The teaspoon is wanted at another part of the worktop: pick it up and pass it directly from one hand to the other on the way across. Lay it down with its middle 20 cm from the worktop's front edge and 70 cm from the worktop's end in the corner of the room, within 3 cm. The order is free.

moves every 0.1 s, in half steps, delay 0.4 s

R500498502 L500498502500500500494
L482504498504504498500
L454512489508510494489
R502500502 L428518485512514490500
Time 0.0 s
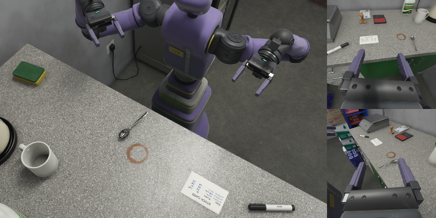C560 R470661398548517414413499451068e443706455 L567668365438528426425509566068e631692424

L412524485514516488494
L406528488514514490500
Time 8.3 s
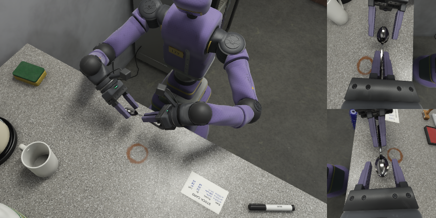C560 R487697358567552446457467416042e457708426 L496696354418554520542533585006e580697364

L500500504
R502496506 L498500506
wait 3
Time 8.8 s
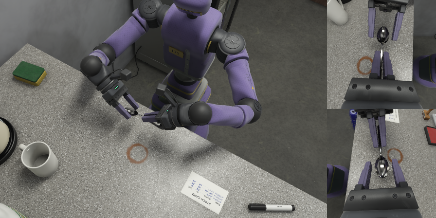C560 R487697358567552446457467416042e457708426 L496696354418554520542533585006e580697364

R498500504
R496500504500500500497
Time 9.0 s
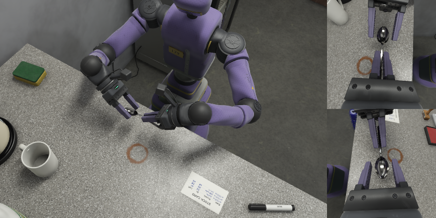C560 R488696358567552446457467416042e457708426 L495696354418554520542533585006e580697364

hold
hold
R500500504498500500497
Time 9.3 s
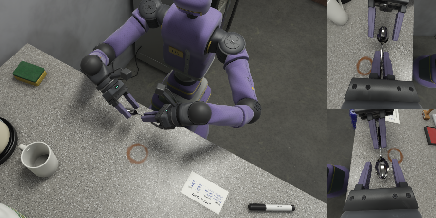C560 R487696358567552446457467416042e457708426 L495696354418554520542533585006e580697364

hold
R500498502500500500497
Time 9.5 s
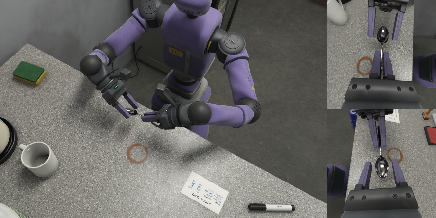C560 R487696358567552446457467416039e457708427 L495696354418554520542533585006e580697364

R502498502
R502498504500500500497
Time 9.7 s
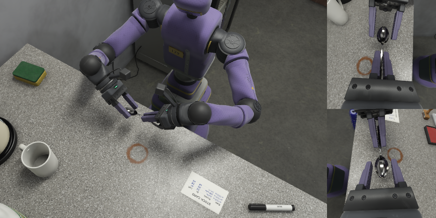C560 R487696358567552446457467416036e457708427 L495696354418554520542533585006e580697364

hold
R500498504500500500497
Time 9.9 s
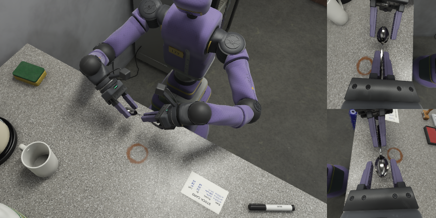C560 R487697358567551446457467416033e457708427 L495696354418554520542533585006e580697364

hold
R502500502500500500497
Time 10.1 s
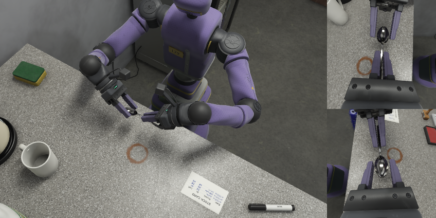C560 R487697358567552446457467416030e457708427 L495696354418554520542533585006e580697364

hold
hold
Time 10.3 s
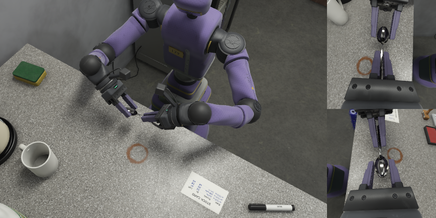C560 R487696358567552446457467416028e457708427 L495696354418554520542533585006e580697364

hold
hold
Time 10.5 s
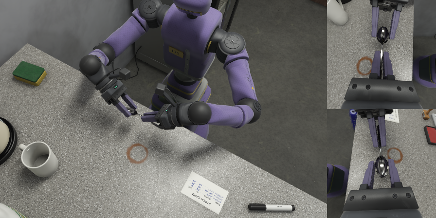C560 R487696358567552446457467416028e457708427 L495696354418554519542533585006e580697364

L500498504498502500513
hold
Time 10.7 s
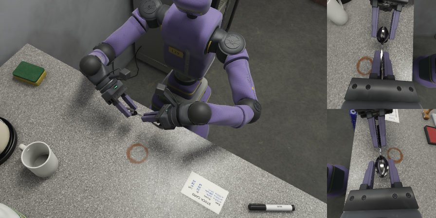C560 R487697358567552446457467416028e457708427 L495696354418554519542533585006e580697364

L500498504500500500500
hold
R500500500500502500500 L512490500500500500515
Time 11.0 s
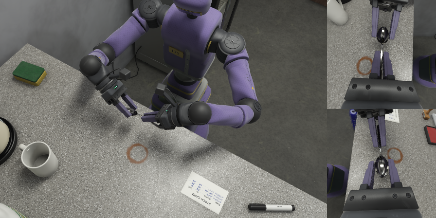C560 R487697358567552446457467416028e457708427 L495696354418554520542533584006e580697364

R496506490502506498500 L530476496
R500508478506512494500 L548466491
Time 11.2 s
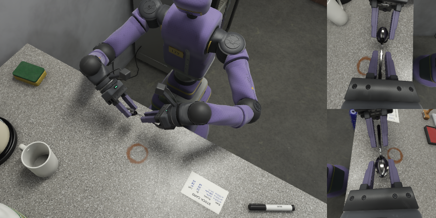C560 R487697358567552446457467416028e457708427 L495696354418554520542533584019e579697364

R509508466510516492500 L564466483
R515506454510522490500 L564472481
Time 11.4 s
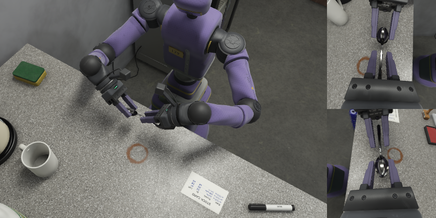C560 R487697358566552446457467416028e457708427 L496695354418554520542533584033e580697364

R519508446512526490500e533492465 L554480483
R523508442514528488500 L534488489
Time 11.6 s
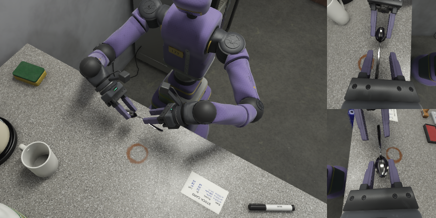C560 R486698355565552444453470417028e458708426 L501692353418554520542533584034e583695365

R523510438514530488500 L514494496
R521516438512532488500
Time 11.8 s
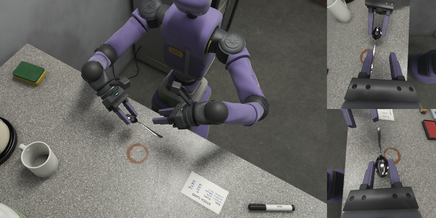C560 R488699350563552442445476420028e460707423 L509688350418554520542533584034e587694366

R523526440510532488500
R523534444510528488500 L500498506
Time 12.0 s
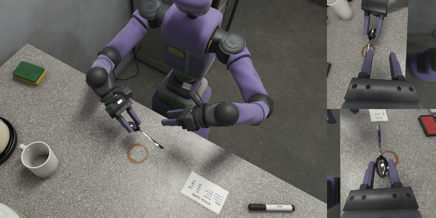C560 R491700343559553438437483425028e464706419 L513687348418554520542533584034e589694366

R519542454508524492500
R513544468506516494500
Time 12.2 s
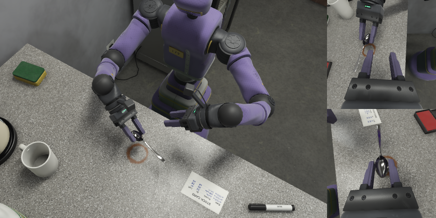C560 R493702335553554435427490432028e468704415 L513687348418554520542533584034e589693366

R508538482502510496500
R504530494
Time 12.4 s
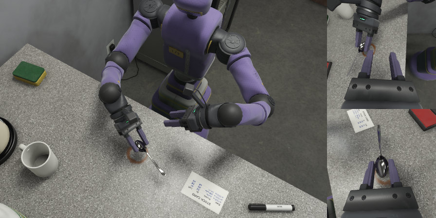C560 R496706328549554432420496440028e473704412 L513687348418554520542533584034e589693366

R502520500
R502510502
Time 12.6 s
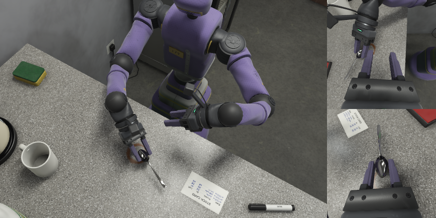C560 R498711324546555430417499445028e476704411 L514687348418554520542533584034e589693366

hold
R500500506
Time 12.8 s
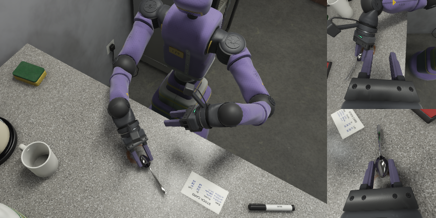C560 R498715323545555429416500447028e477705411 L513687348418554520542533584034e589693366

hold
hold
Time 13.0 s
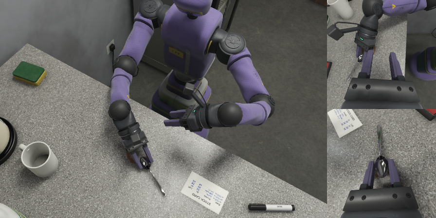C560 R499716322544555429415499447028e478705410 L513687348418554520542533584034e589693366

hold
hold
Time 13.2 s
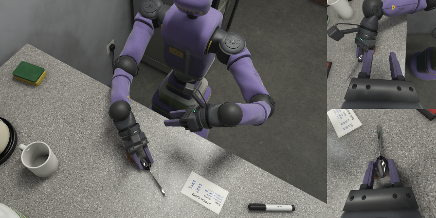C560 R499716322544555429415500447028e478705410 L513687348418554520542533584034e589693366

R500496510
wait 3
R502498506500500500511
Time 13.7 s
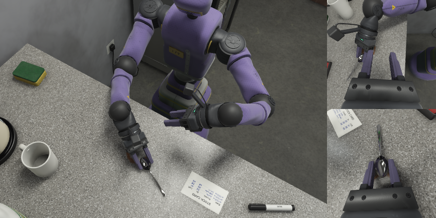C560 R499716322544555429415500447028e477706411 L513687348418554520542533584034e589693366

hold
hold
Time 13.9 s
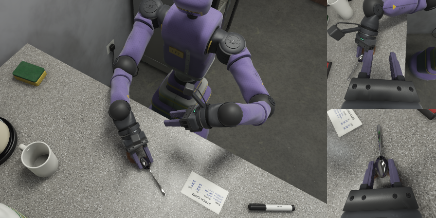C560 R498716323544555429415500447028e477706411 L513687348418554520542533584034e589693366

hold
R498490510500500500503
R494476516
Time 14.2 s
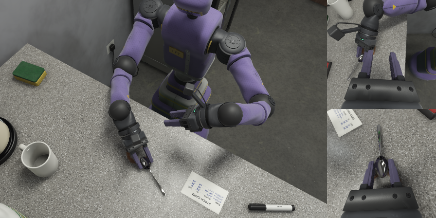C560 R499716323544555429415500447028e477706411 L513687348418554520542533584034e589693366

R490462524498498500500
R483452534498496498500
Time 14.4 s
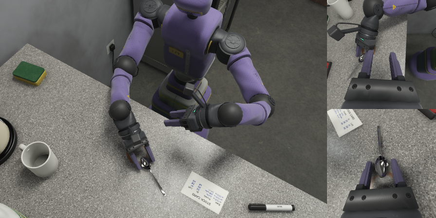C560 R499716323544555429415500447039e477706411 L513687348418554520542533584034e589693366

R475444546496494496500
R469440557494490496500
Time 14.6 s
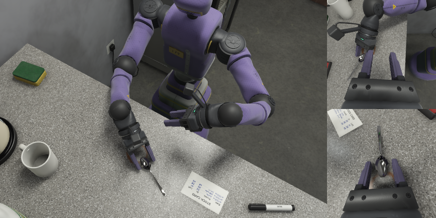C560 R498715323544555429415500447042e476705411 L513687348418554520542533584034e589693366

R467446559494488496500
R471456554494490496500
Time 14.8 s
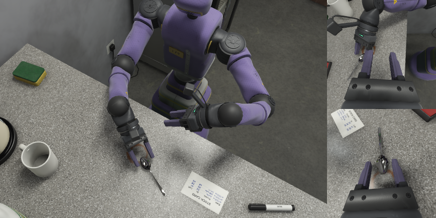C560 R497710326545555429416499446042e473705412 L513687348418554520542533584034e589693366

R481472538496492498500
R492488518
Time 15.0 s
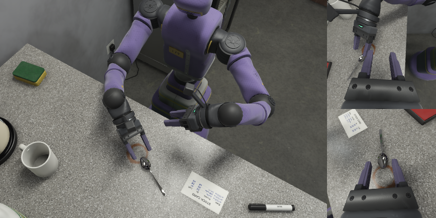C560 R494704331548553430417500444042e468705415 L513687348418554520542533584034e589693366

hold
R500498504
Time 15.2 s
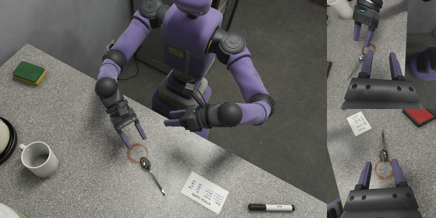C560 R490698337551551431420500440042e464705418 L513687349418554520542533584034e589693366

hold
hold
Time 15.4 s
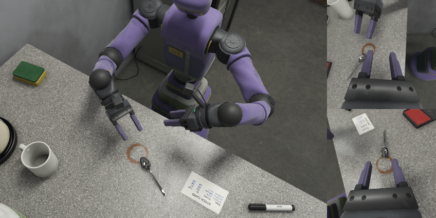C560 R488696340553550431421499438042e463704419 L513687349418554520542533584034e589693366

hold
R500500502
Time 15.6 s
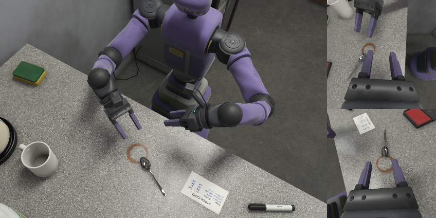C560 R488696340553550432421499438042e463704419 L513687348418554520542533584034e589693366

hold
hold
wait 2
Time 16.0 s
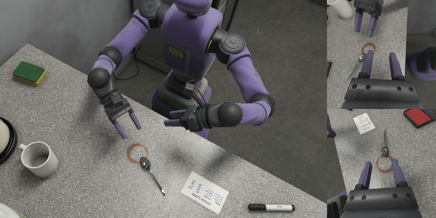C560 R488696340553550432421499438042e463704419 L513687348418554520542533584034e589693366

hold
hold
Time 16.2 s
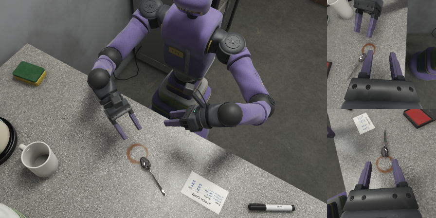C560 R488696340553550432421499438042e463704419 L513687348418554520542533584034e589693366

hold
hold
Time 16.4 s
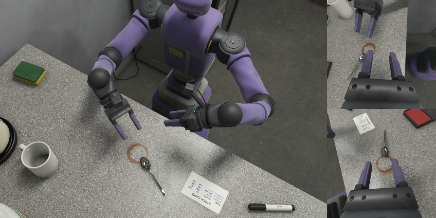C560 R488696340553550432421499438042e463704419 L513687348418554520542533584034e589693366

hold
hold
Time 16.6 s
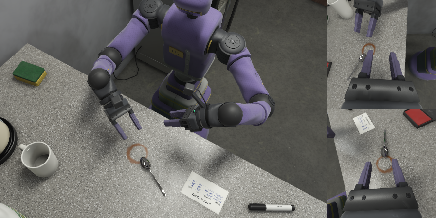C560 R488696340553550432421499438042e463704419 L513687348418554520542533584034e589693366

hold
hold
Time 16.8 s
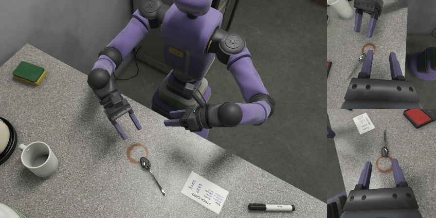C560 R488696340553550431421499438042e463704419 L513687348418554520542533584034e589693366

done
